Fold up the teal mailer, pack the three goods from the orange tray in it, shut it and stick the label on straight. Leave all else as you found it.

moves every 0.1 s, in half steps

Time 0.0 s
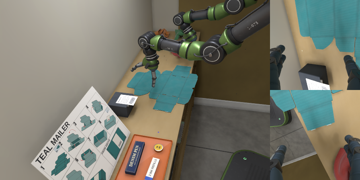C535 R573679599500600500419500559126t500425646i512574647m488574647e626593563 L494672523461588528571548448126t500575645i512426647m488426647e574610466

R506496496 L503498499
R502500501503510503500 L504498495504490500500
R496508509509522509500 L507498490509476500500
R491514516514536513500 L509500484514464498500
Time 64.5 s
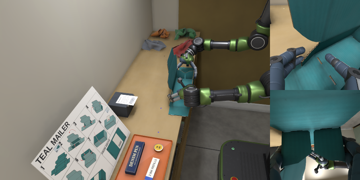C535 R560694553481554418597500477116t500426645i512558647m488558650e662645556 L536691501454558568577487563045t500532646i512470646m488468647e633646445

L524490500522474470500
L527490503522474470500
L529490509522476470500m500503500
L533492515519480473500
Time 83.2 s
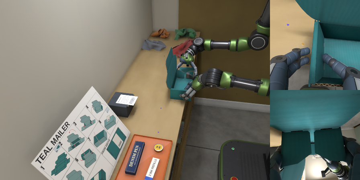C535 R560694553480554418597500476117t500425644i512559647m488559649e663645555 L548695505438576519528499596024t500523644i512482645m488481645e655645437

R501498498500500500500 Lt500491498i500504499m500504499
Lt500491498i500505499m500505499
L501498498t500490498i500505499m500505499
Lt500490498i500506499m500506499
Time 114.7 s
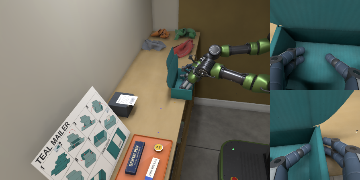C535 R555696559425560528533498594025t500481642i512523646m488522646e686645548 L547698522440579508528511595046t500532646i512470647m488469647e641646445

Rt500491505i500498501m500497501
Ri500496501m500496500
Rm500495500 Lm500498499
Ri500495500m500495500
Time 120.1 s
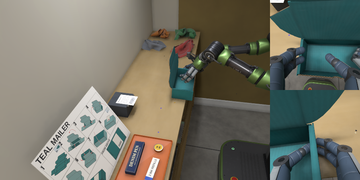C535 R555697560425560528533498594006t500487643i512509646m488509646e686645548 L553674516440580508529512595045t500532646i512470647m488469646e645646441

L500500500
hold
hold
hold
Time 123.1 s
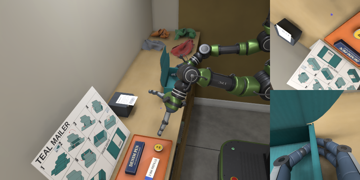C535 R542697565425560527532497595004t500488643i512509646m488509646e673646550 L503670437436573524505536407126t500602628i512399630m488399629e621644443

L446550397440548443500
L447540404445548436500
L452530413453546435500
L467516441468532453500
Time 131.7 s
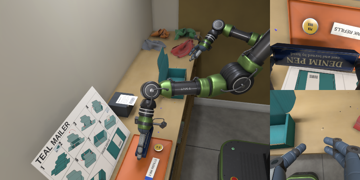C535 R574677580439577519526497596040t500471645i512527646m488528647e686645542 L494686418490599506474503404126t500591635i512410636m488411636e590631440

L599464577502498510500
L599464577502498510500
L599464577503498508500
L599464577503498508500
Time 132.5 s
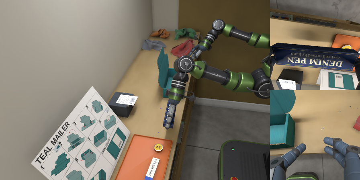C535 R574677580439577519526497596040t500471645i512527646m488528647e686645542 L523676448478597508475503403126t500591635i512411637m488412637e622644447

L533506631503500508500
L533506631503500508500
L533504631503500508500
L531502630503500508500
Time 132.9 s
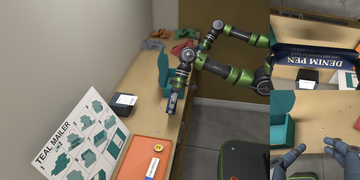C535 R574677580439577519526497596040t500471645i512527646m488528647e686645542 L529677471474596509475503403126t500591635i512411637m488412637e625645451

L531504630503502508500
L530506629504502506500
L527506630
L524506631503500503500
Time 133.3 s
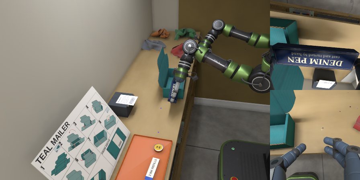C535 R574677580439577519526497596040t500471645i512527646m488528647e686645542 L533678494469595511475503403126t500591635i512412637m488412638e624644457

L522506632
L520508632t500487507i500513506m500512506
L518510631t500488505i500507503m500507503
L516512626t500490504i500512504m500511504
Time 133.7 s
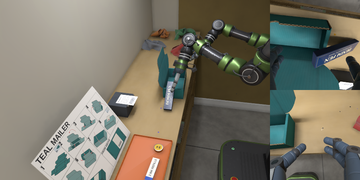C535 R574677580439577519526497596040t500471645i512527646m488528647e686645542 L537680518468594511475502403126t500577642i512424643m488424644e618640468

L513508589t500488503i500513503m500512503
L508502545i500511502m500510502
L504502511t500498501i500508501m500507501
Li500507501m500506501
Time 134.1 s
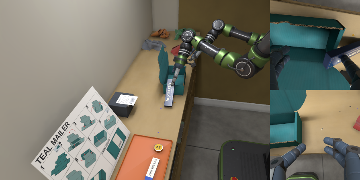C535 R574677580439577519526497596040t500471645i512527646m488528647e686645542 L538681529468594510475502403114t500568645i512438646m488437647e616638475

R502498496 Li500506500m500505500
L501498498500500500500i500505500m500504500
Li500505500m500504500
Li500506500m500504500
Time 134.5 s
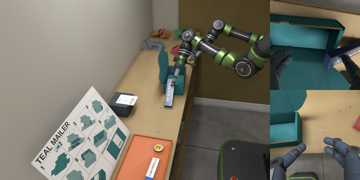C535 R574677580439577519526497596040t500471645i512527646m488528647e686645542 L538681529468594510475502403110t500570645i512444646m488442647e616637475

Li500506500m500504500
Li500505500m500504500
Li500506500m500505500
Li500506500m500505500
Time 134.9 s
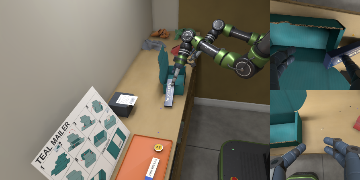C535 R574677580439577519526497596040t500471645i512527646m488528647e686645542 L538681529468594510475502403104t500570645i512451646m488447647e616637475

Li500506500m500505500
Li500505500m500505500
Li500505500m500505500
Li500505500m500505500
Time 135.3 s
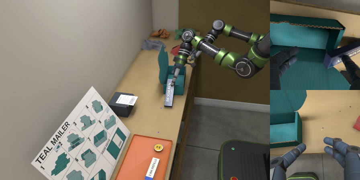C535 R574677580439577519526497596040t500471645i512527646m488528647e686645542 L538681529468594510475502403098t500570645i512457646m488453647e616637475

Li500505500m500505500
Li500505500m500505500
Li500505500m500505500
Li500505500m500505500
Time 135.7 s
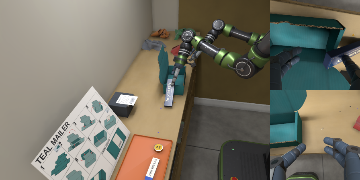C535 R574677580439577519526497596040t500471645i512527646m488528647e686645542 L538681529468594510475502403092t500570645i512463646m488459647e616637475

Li500505500m500505500
Li500505500m500505500
Li500505500m500505500
Li500505500m500505500
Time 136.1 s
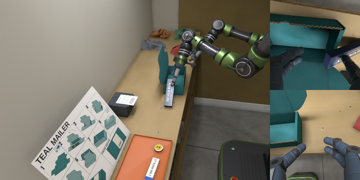C535 R574677580439577519526497596040t500471645i512527646m488528647e686645542 L538681529468594510475502403086t500570645i512469646m488464647e616637475

Li500505500m500505500
Li500505500m500505500
Li500505500m500505500
Li500505500m500505500
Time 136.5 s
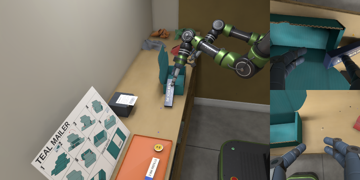C535 R574677580439577519526497596040t500471645i512527646m488528647e686645542 L538681529468594510475502403081t500570645i512475646m488470647e616637475

Li500505500m500505500
Li500505500m500505500
Li500505500m500505500
Li500505500m500505500
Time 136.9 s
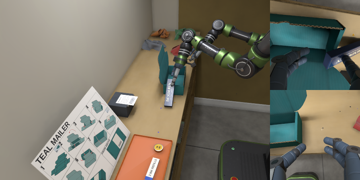C535 R574677580439577519526497596040t500471645i512527646m488528647e686645542 L538681529468594510475502403075t500570645i512480646m488476647e616637475

Li500505500m500505500
Li500505500m500505500
Li500505500m500505500
Li500505500m500505500
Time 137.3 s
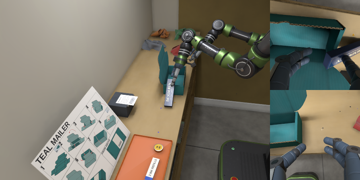C535 R574677580439577519526497596040t500471645i512527646m488528647e686645542 L538681529468594510475502403069t500570645i512486646m488481647e616637475

Li500505500m500505500
Li500505500m500505500
Li500505500m500506500
Li500505500m500506500
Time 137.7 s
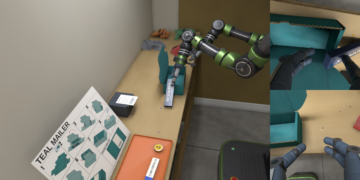C535 R574677580439577519526497596040t500471645i512527646m488528647e686645542 L538681529468594510475502403063t500570645i512492647m488487647e616637475

Li500504500m500506500
Li500503500m500506500
Lt500496501i500502499m500502499
Lt500487503i500507497m500506497
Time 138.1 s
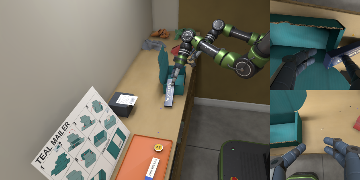C535 R574677580439577519526497596040t500471645i512527646m488528647e686645542 L538681529468594510475502403058t500570645i512496647m488494647e616637475

Lt500480504i500511495m500510495
Lt500480503i500511495m500511495
Lt500485501i500508496m500509496
Lt500490500i500506498m500504499
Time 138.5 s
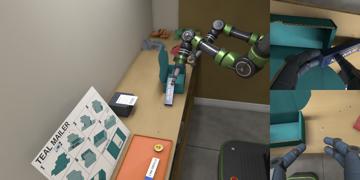C535 R574677580439577519526497596040t500471645i512527646m488528647e686645542 L538680529468594510475502403034t500554648i512503643m488504642e616637475

Lt500496499i500504499m500499501
L501500498500500500500t500502499i500502500m500496503
Lt500503499i500501501m500496503
Lt500501500
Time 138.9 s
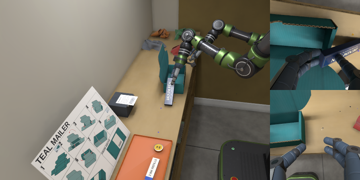C535 R574677580439577519526497596040t500471645i512527646m488528647e686645542 L538680529468594510475501403035t500555647i512504644m488502644e615637475

Lm500500501
Li500498501m500498502
Lt500502500i500477506m500478506
Lt500505499i500454506m500451505
Lt500506498i500442500m500448501
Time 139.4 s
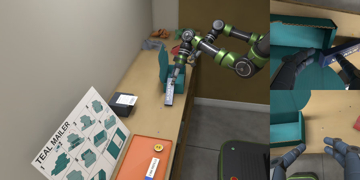C535 R574677580439577519526497596040t500471645i512527646m488528647e686645542 L538680529468594510475502403058t500558647i512484651m488482650e615637475

hold
Li500475495m500476495
Lt500501500m500488497
hold
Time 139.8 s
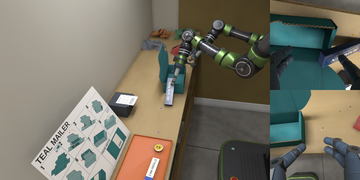C535 R574677580439577519526497596040t500471645i512527646m488528647e686645542 L538680529468594510475502403104t500562645i512441647m488442647e616637475

hold
Li500499500
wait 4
L503498497
L504498495
hold
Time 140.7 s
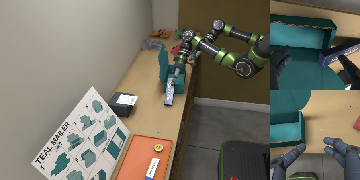C535 R574677580439577519526497596040t500471645i512527646m488528647e686645542 L538680529468594510475502403106t500562645i512439647m488440647e616638475

hold
hold
L503472488502504501500t500494500i500505500m500505500
L504448477502510501500t500487500i500512500m500512500
L508434462502530501500t500488500i500512500m500512500
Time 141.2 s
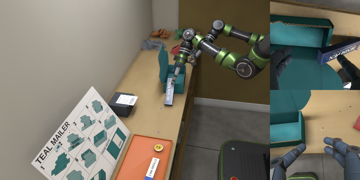C535 R574677580439577519526497596040t500471645i512527646m488528647e686645542 L539677528468594511473502404095t500557645i512444647m488445647e616638473

L511444450499550502500t500488500i500512500m500512500
L509458441498568504500t500489500i500511500m500511500
L503474434499576506500t500491500i500506500m500507500
L493492429499578506500t500498500i500502500m500502500
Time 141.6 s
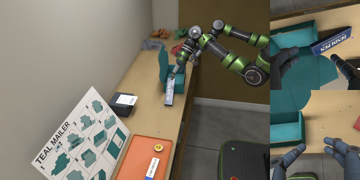C535 R574677580439577519526497596040t500471645i512527646m488528647e686645542 L540668519473594522441502419068t500542645i512457647m488458647e623643462

L485510425499580506500t500493500i500505500m500505500
L478522422499580506500t500482497i500515498m500514498
L474530421501580507500t500496500i500503500m500503500
L469538423501578507500t500506500i500498500m500497500
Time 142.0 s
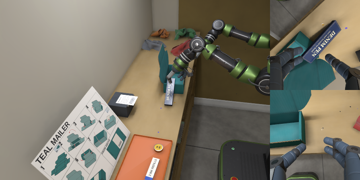C535 R574677580439577519526497596040t500471645i512527646m488528647e686645542 L537671506484593532410500456047t500531644i512466646m488467646e631645451

L466546425501578507500i500494501
L456566432499580506500
L451578438499576506500
L462560459499552506500
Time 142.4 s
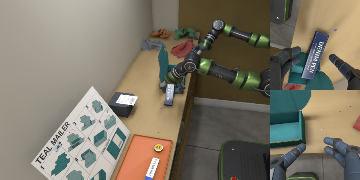C535 R574677580439577519526497596040t500471645i512527646m488528647e686645542 L530682494498593537400497502063t500541645i512461647m488461646e630645448

hold
L498506495501508503500
hold
hold
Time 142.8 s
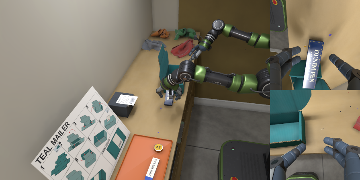C535 R574677580439577519526497596040t500471645i512527646m488528647e686645542 L527686491501593537401495514063t500541645i512461647m488460646e628645448

hold
hold
hold
hold
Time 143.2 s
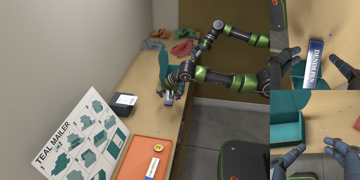C535 R574677580439577519526497596040t500471645i512527646m488528647e686645542 L527686492501593537401495514063t500541645i512461647m488460646e628645448

L502500501
hold
hold
L500498500
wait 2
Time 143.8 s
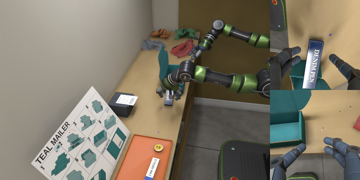C535 R574677580439577519526497596040t500471645i512527646m488528647e686645542 L527686492501593537401495514063t500541645i512461647m488460646e627645448

L503518508
L504536515
L504548520
L504544520
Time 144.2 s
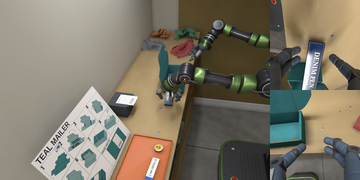C535 R574677580439577519526497596040t500471645i512527646m488528647e686645542 L527691494501593537401495514063t500541645i512461647m488460646e627645448

L503536517
L503528512
L501518507
hold
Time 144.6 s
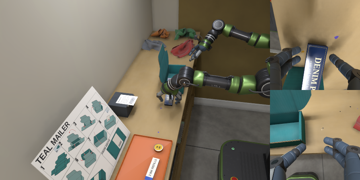C535 R574677580439577519526497596040t500471645i512527646m488528647e686645542 L527697496501593537401495514063t500541645i512461647m488460646e627645448

hold
hold
Lt500496501i500504500m500504501
Lt500495501i500505500m500505501
Lt500495500i500505500m500505500
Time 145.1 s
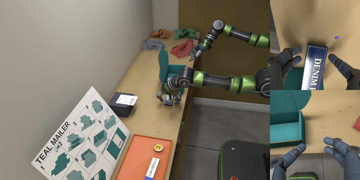C535 R574677580439577519526497596040t500471645i512527646m488528647e686645542 L527697496501593537401495514058t500538646i512463647m488463647e627645448

Lt500495500i500505500m500505500
Lt500495500i500505500m500505500
Lt500495500i500505500m500505500
Lt500495500i500505500m500505500
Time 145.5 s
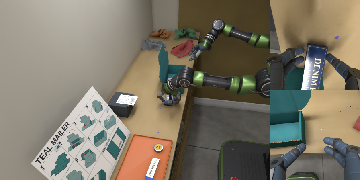C535 R574677580439577519526497596040t500471645i512527646m488528647e686645542 L527697496501593537401495514047t500532646i512469647m488469647e627645448

Lt500495500i500506500m500505500
Lt500499500i500506500m500502500
Li500502500m500500499
Lt500491497i500506498m500507498
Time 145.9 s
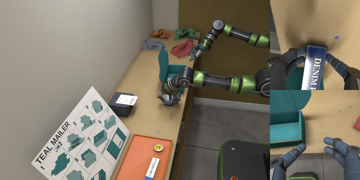C535 R574677580439577519526497596040t500471645i512527646m488528647e686645542 L527697496501593537401495514042t500531646i512473647m488470647e627645448

Lt500482495i500511497m500513497
Lt500476492i500517495m500518496
Lt500478493i500517495
Lm500518495
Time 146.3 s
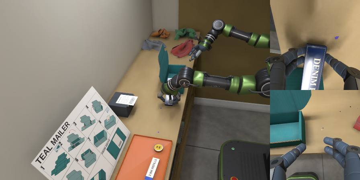C535 R574677580439577519526497596040t500471645i512527646m488528647e686645542 L527697496501593537401495514038t500527645i512473647m488472646e627645448

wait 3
L507478499499500502500
L512456499495500502500
L519442502483500503500
L524442506473500507500
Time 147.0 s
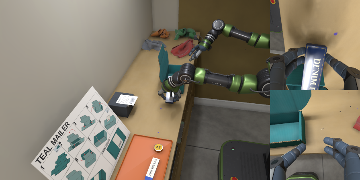C535 R574677580439577519526497596040t500471645i512527646m488528647e686645542 L528692496499594534401494514038t500527645i512473647m488472647e628645448

L526444516463498510500
L526446529460498511500
L526448549459498512500
L525454566461498513500
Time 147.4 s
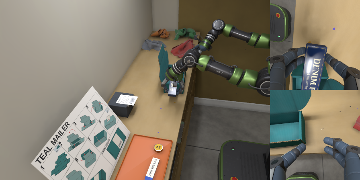C535 R574677580439577519526497596040t500471645i512527646m488528647e686645542 L533683500493599512401491515038t500527645i512473647m488472647e629645451

L523462580460500515500
L523472589463500514500
L523484596463500514500
L523494600466500513500
